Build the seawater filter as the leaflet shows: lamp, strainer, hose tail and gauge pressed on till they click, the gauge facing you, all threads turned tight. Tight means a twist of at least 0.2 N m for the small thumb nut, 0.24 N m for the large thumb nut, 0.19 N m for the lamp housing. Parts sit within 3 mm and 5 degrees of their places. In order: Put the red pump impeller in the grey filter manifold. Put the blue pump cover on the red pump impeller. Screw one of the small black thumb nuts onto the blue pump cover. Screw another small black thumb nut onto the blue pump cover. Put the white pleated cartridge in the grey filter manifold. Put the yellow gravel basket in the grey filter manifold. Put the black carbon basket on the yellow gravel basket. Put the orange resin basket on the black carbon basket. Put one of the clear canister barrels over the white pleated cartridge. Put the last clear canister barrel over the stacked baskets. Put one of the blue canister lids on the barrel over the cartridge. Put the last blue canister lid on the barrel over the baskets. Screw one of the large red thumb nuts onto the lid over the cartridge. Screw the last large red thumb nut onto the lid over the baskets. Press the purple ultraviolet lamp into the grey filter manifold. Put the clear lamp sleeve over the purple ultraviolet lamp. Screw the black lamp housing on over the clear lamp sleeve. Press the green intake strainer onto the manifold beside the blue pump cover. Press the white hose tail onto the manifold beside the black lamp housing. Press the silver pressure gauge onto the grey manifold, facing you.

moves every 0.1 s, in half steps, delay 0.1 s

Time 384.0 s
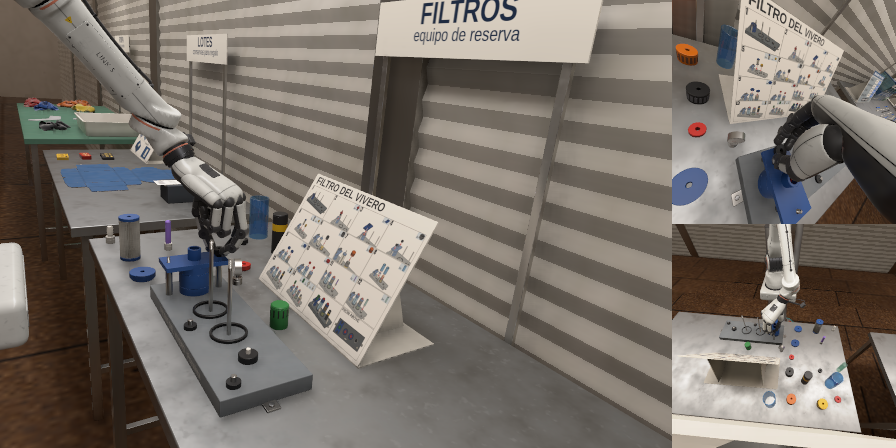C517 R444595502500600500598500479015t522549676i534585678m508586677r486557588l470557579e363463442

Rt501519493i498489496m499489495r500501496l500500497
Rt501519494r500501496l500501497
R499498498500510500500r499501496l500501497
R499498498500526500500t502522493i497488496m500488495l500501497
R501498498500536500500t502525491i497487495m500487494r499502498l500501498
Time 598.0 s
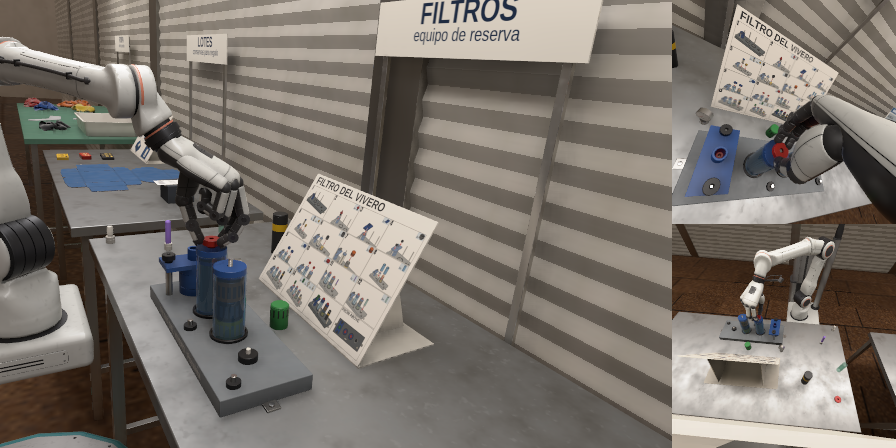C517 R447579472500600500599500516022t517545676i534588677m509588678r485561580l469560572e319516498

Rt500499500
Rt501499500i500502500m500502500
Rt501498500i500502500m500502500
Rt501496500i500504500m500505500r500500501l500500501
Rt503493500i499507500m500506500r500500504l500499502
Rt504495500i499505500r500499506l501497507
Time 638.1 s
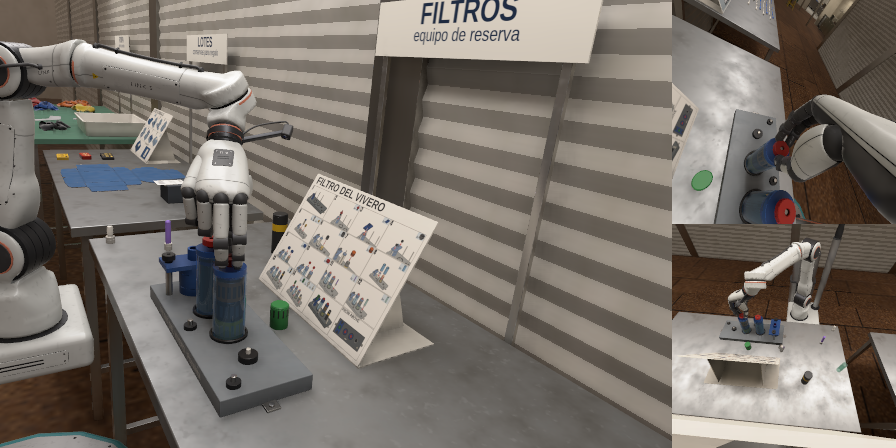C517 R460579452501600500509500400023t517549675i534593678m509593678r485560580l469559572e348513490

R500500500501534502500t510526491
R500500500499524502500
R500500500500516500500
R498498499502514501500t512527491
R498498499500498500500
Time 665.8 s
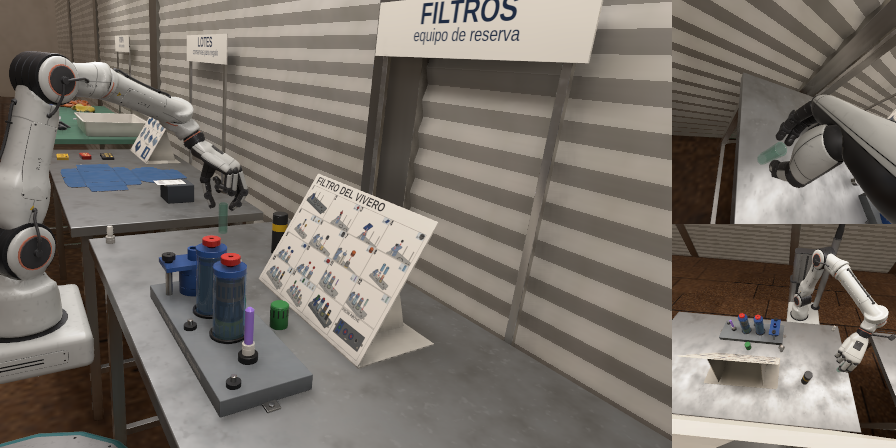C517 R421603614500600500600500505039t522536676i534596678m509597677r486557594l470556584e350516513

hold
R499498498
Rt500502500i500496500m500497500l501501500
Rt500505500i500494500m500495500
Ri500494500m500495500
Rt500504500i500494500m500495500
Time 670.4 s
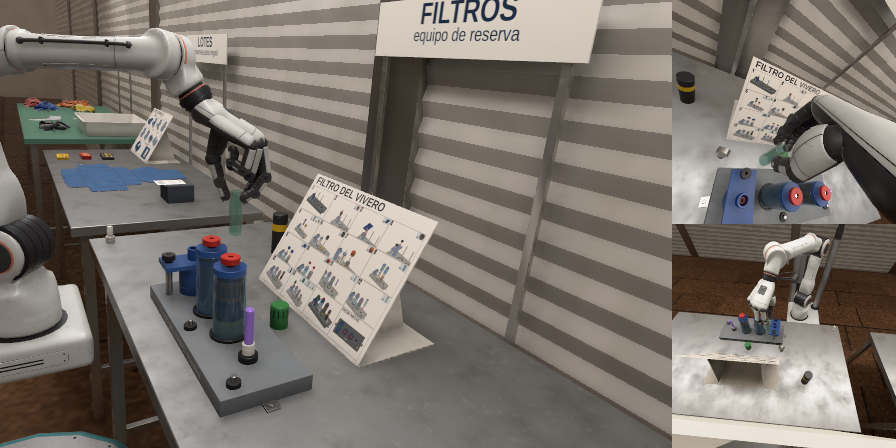C517 R454563495500600501599500516019t521544677i534584678m509583677r485561580l469559572e321515491

R528472402i498490497m500497499r500501499
R526472401498498501500
R526474401
R529476400498498499500
R529480400498498499500
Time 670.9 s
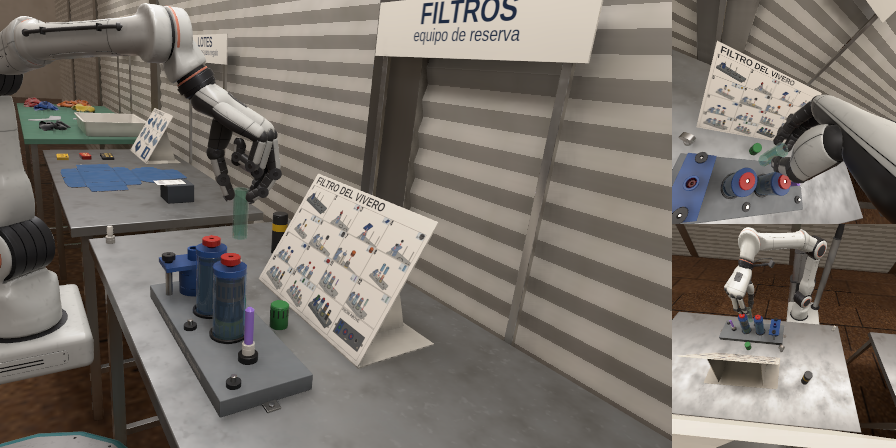C517 R462555468499600501598500519019t521544677i534584679m509583677r486561579l469559572e336513492

R527486399
R527498399498498499500
R527512404
R524534417
R516552436498500499500
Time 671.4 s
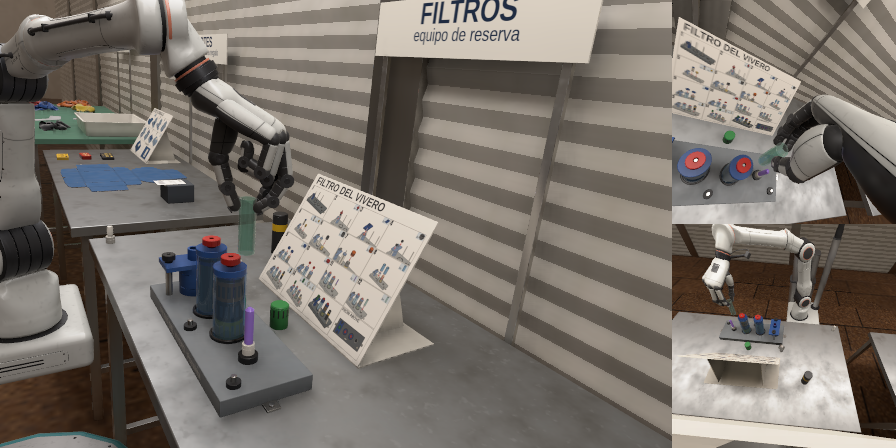C517 R469553441500600500598500521019t521544677i534584679m509583677r486561579l469559572e354514482

R509558461
R505556483498500499500
R501544498
R498530501
R497514503
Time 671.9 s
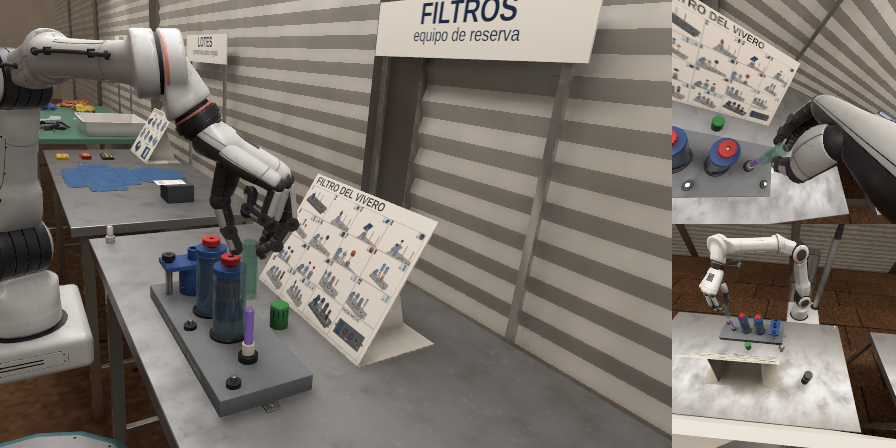C517 R472568431499600500598501522019t521544677i534584679m509583677r486561579l469559572e358515478

hold
hold
hold
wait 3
R497498503
R496498505
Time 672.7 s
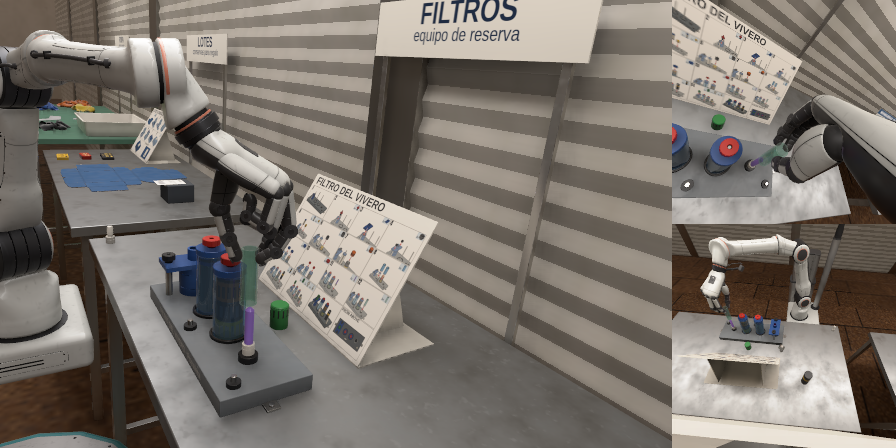C517 R472570431500600499598500522019t521544677i534584679m509583677r486561579l469559572e357515478

hold
R499498502500498500500
hold
R500500500
R502508501504500501500
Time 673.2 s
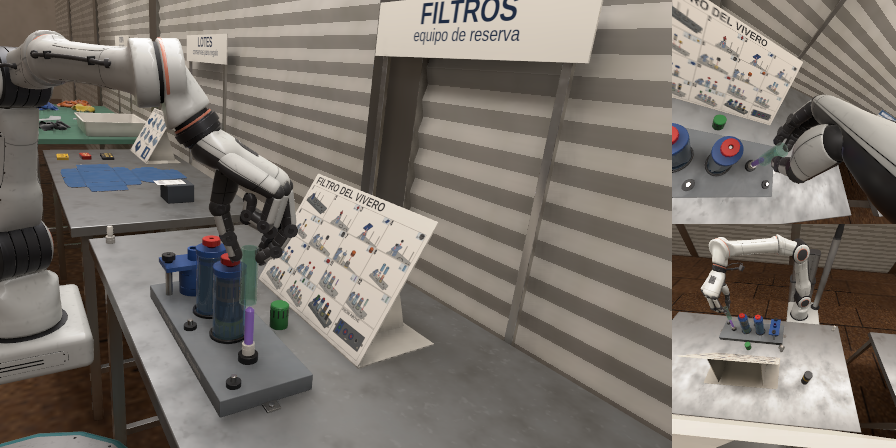C517 R472570431500600499597501522019t521544677i534584679m509583677r486561579l469559572e357515478

R506520502506500502500
R506538502
R501550502502500501500
R498550501
R498544499
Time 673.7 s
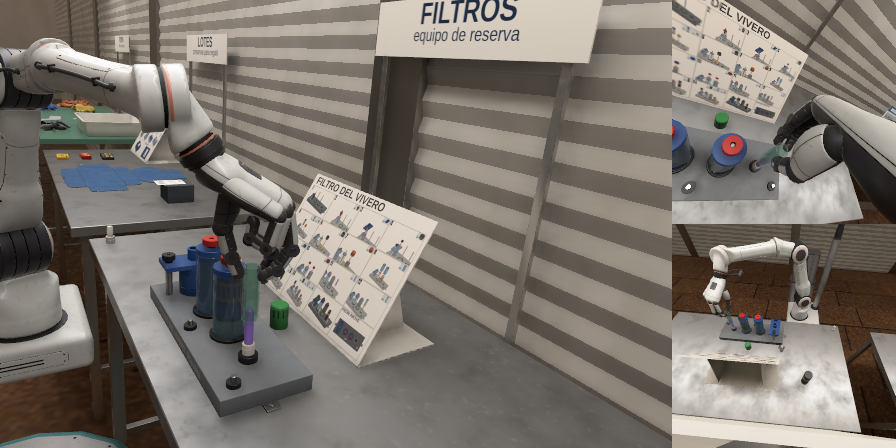C517 R473579432498600503597501523019t521544677i534584679m509583677r486561579l469559572e359515477

R498536501
R498526501
R498512501
R498504501m500498500
hold
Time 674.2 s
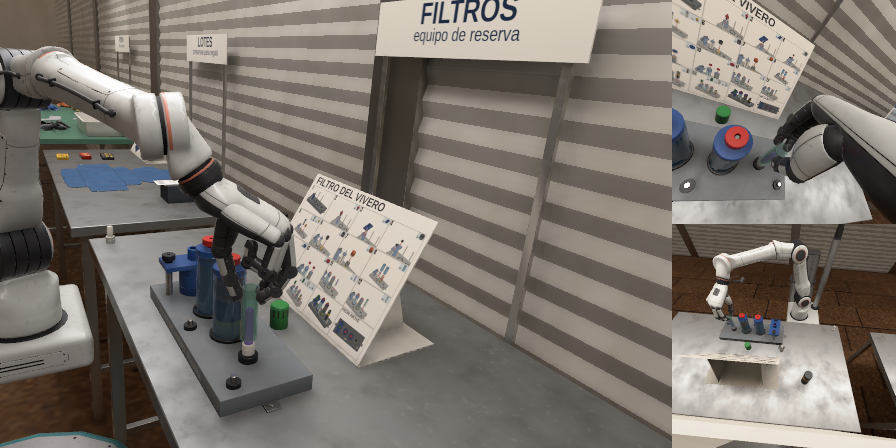C517 R473587432498600503597501522019t521544677i534584679m509583677r486561579l469559572e359515477

hold
hold
R500500500
R500504500
R498506499
R498508499
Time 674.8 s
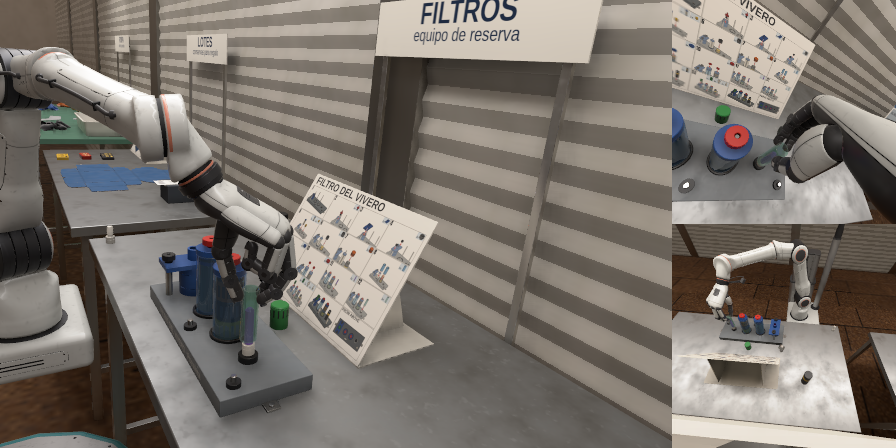C517 R473587431499600503597501523019t521544677i534584679m509584678r486561579l469559572e359515477

R498508501
R499508502
R499510502
R498514501
R498498499
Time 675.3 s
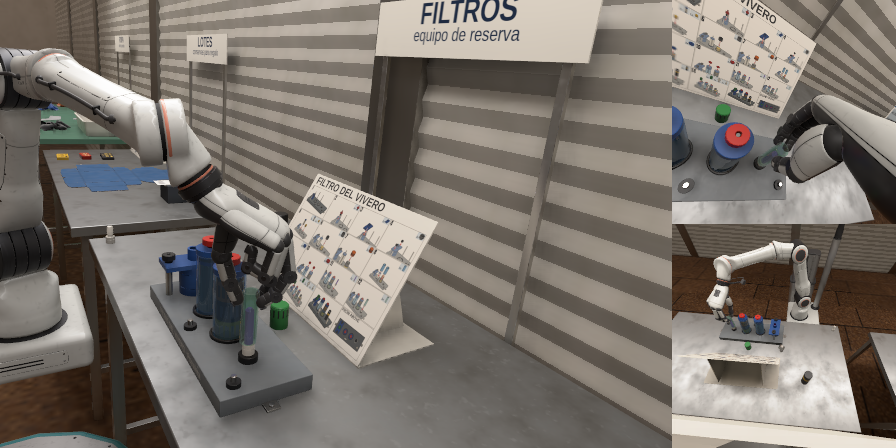C517 R473589432499600503597500522019t521544677i534584679m509584678r486561579l469559572e359515477

R500496500
hold
hold
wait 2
R498500501
R498502501
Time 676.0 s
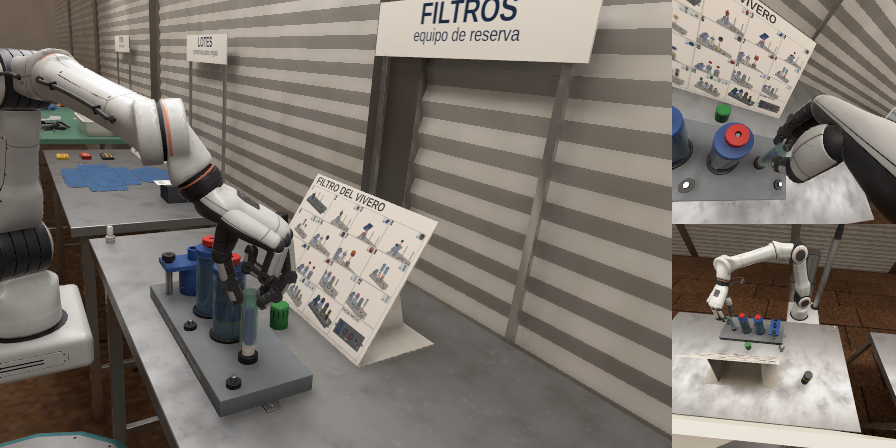C517 R473588431499600503597501522019t521544677i534584679m509584678r486561579l469559572e359516477

R498502499t502511497i497489496m500497498
R500502500
R499504502
hold
R498502501t502509498i499493498m500499500
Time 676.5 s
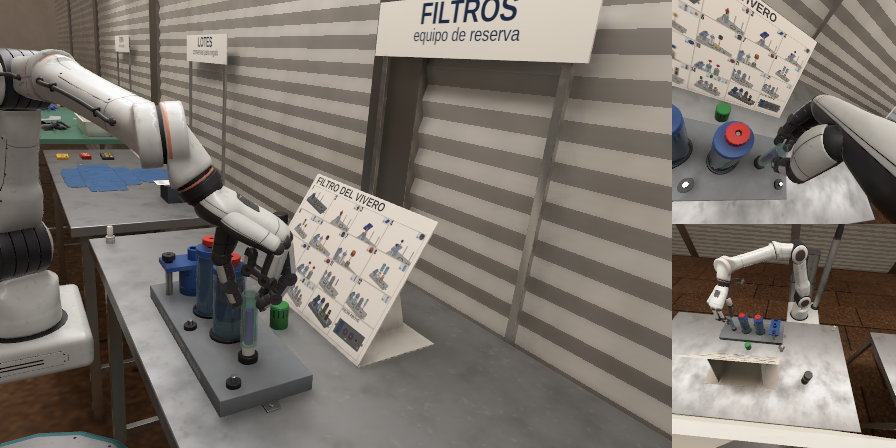C517 R473590431499600503597501523019t521543677i534584678m509583677r486561579l469559572e359516477

R498502501
R498504501
R499502502
R499502502
R499504502
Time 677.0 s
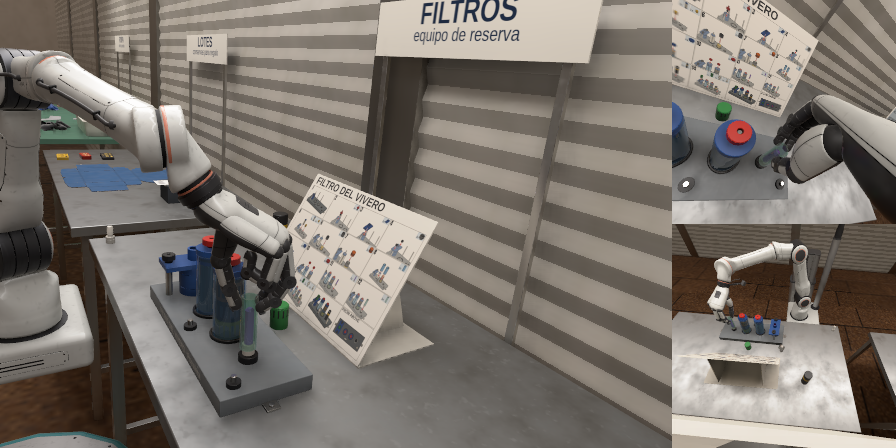C517 R473591431499600503597501523020t521543677i534584678m509584678r486561579l469559572e359516477

R498504499
R498504499
hold
R499502502
R499504502
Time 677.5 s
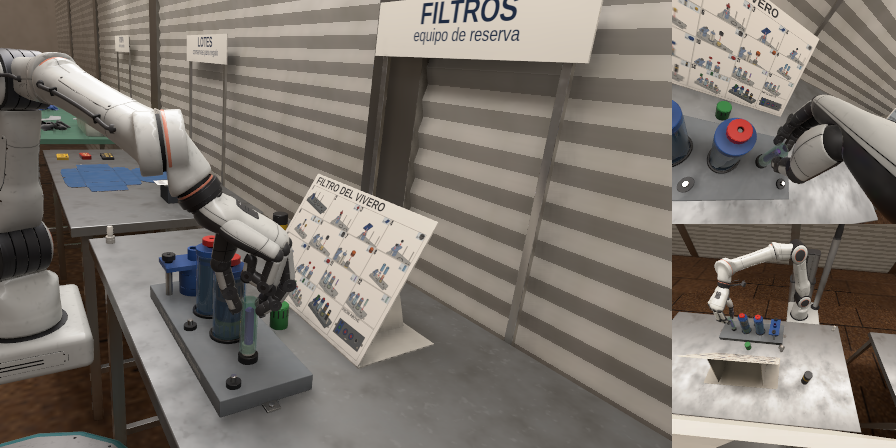C517 R473592431499600503597501523020t521543677i534584678m509584678r486561579l469559572e359516476

R498504501
R498504501
hold
R499502502
R499504502
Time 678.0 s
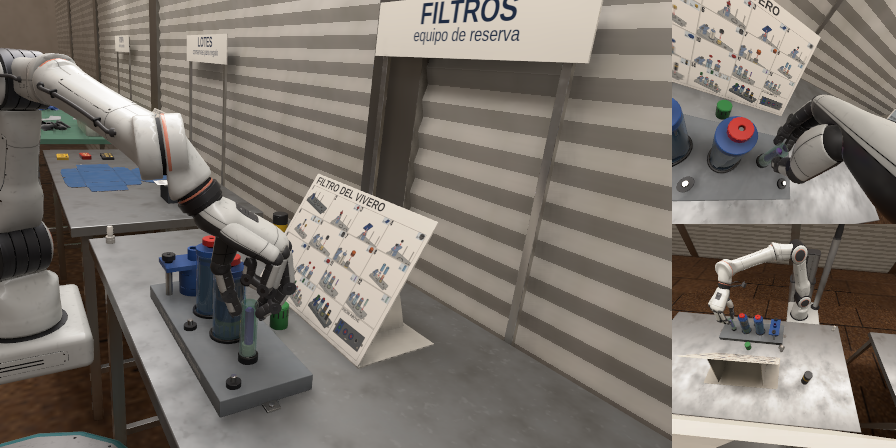C517 R473594431499600503597501523020t521543677i534584678m509584678r486561579l469559572e360516476

hold
R498504501t502510498i498492497m500498499
Rt502512497i498491497m500497499
R500502500t503513497
R499500502i498491497
hold
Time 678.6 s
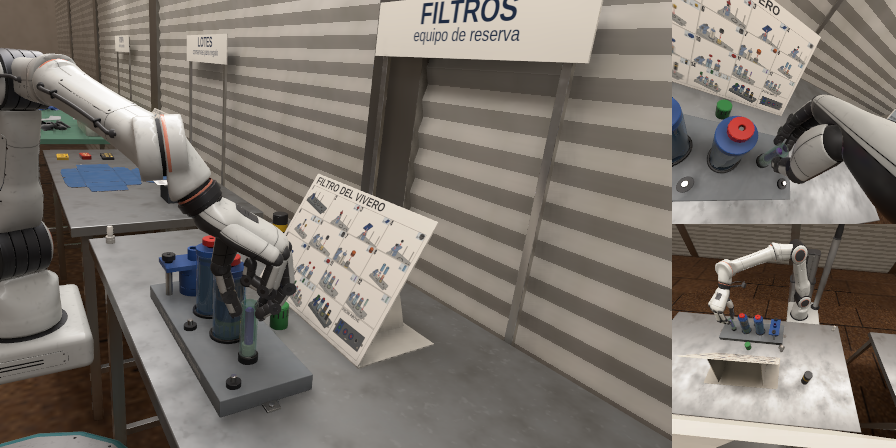C517 R473594431499600503597501522019t521543677i534584678m509583678r486561579l469559572e360516476

R497498503
R499496502
R501498502
R502498501
R501496498
hold
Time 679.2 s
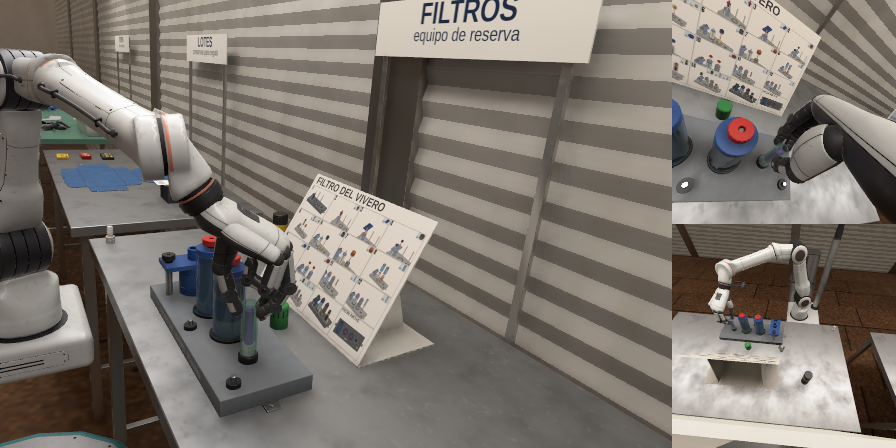C517 R473594432499600503597501523019t521543677i534584678m509583678r486561579l469559572e360516476

R500500500
R500504500
R498504501
R498504501
R498504501
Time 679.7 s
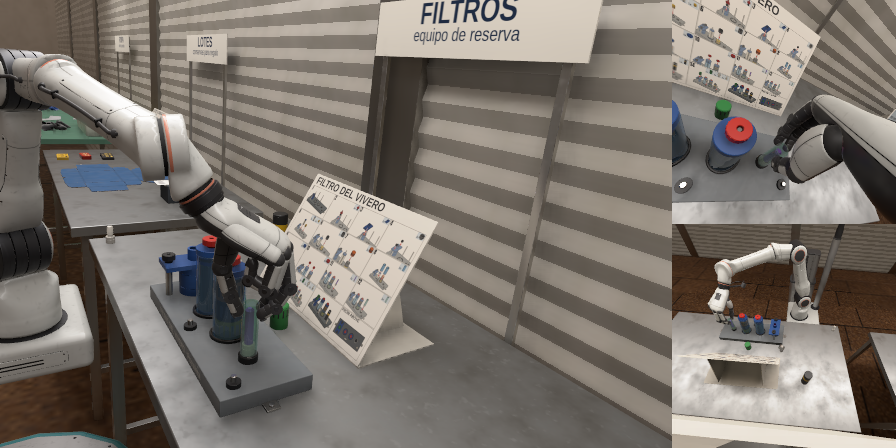C517 R473594431499600503597501523019t521543677i534584678m509583678r486561579l469559572e360516476

R496502499
R494500498
R496500501
R498498501
R497496503
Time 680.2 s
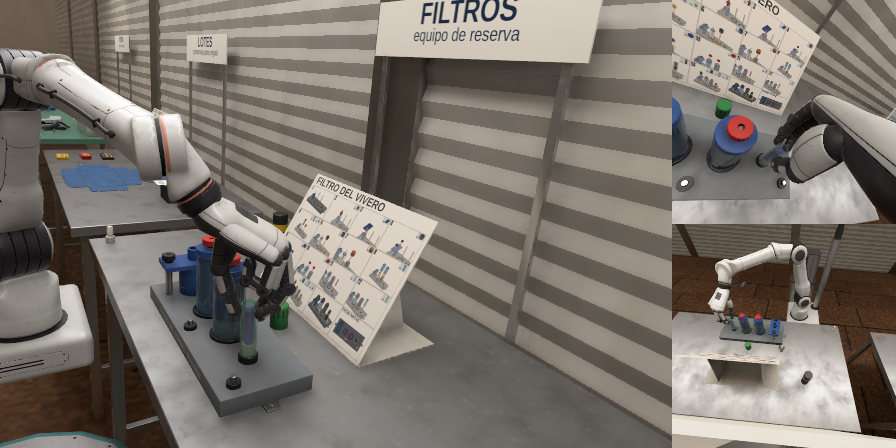C517 R473594431499600503597501522019t521543677i534584678m509583678r486561579l469559572e360516476

R497498503
R497496503
R499496504
R499498504
R498502501
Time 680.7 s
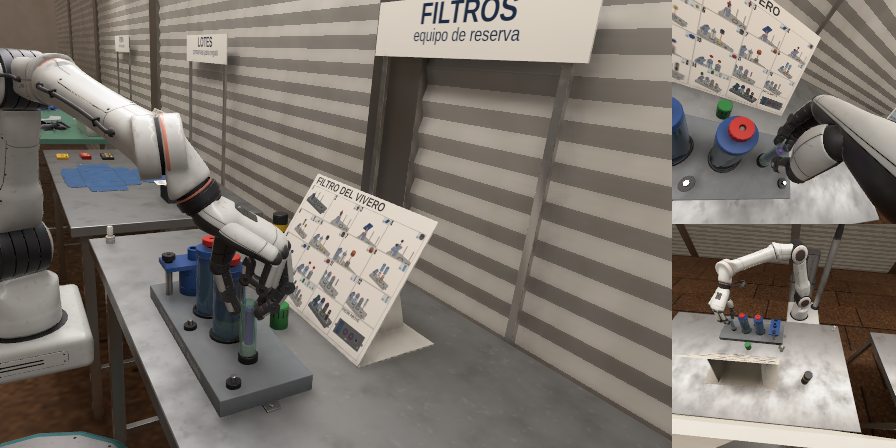C517 R473593432499600503597501523019t521543677i534584678m509583678r486561579l469559572e359516477

R498502501
R498504501
R499504502t501512497i498490497
hold
R500502500
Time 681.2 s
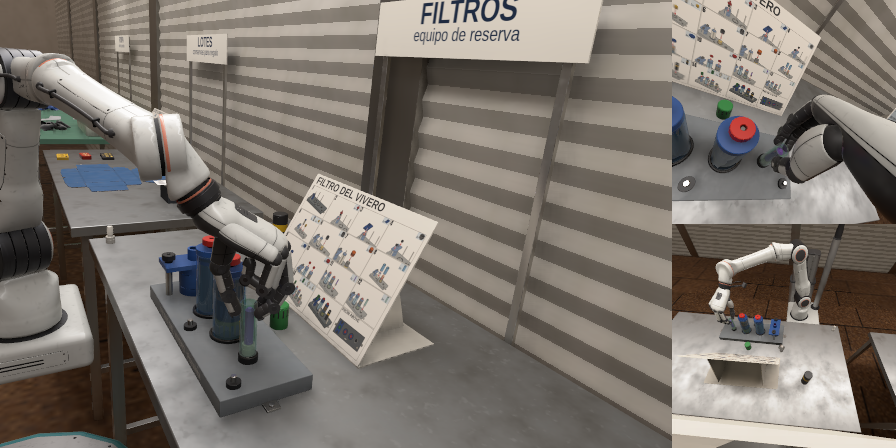C517 R473594432499600503597500522019t521543677i534584678m509583678r486561579l469559572e359515477

R499500502
R499500504
R501498504
R501496502
R502498501
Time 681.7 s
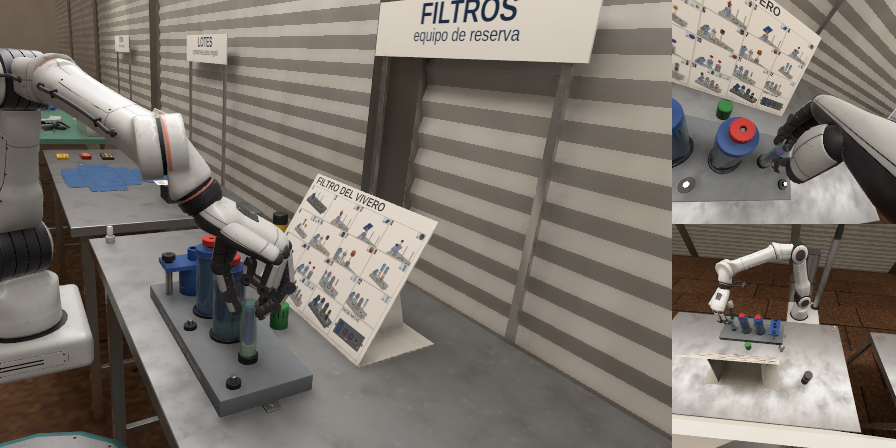C517 R473594432499600503597501523019t520543677i534584678m509583678r486561579l469559572e359516477

R500500500
R499502502
R499504502
R498504501
hold
R499500502
